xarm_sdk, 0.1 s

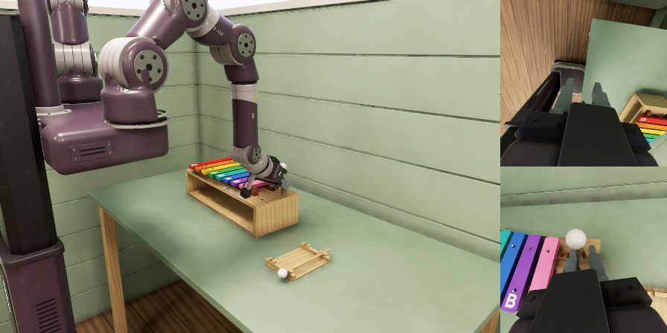R 529 -128 896, 76 16 -63, 20 -98 0, 22. L 141 445 1015, 0 0 -100, 100 -6 0, 37. Base. Camera -252 -908 1298, 61 73 -30, 77 -64 0
right.set_servo_cartesian([529.4, -128.3, 895.8, 180.0, -50.8, 11.6])
right.set_gripper_position(196)
left.set_servo_cartesian([141.5, 445.1, 1015.4, -179.9, -0.1, 86.3])
left.set_gripper_position(338)
base.move(0.0, 0.0, 0.0)

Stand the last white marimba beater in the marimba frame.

right.set_servo_cartesian([526.5, -128.9, 898.0, 180.0, -50.8, 11.6])
left.set_servo_cartesian([141.2, 445.2, 1015.4, -179.8, -0.1, 86.3])
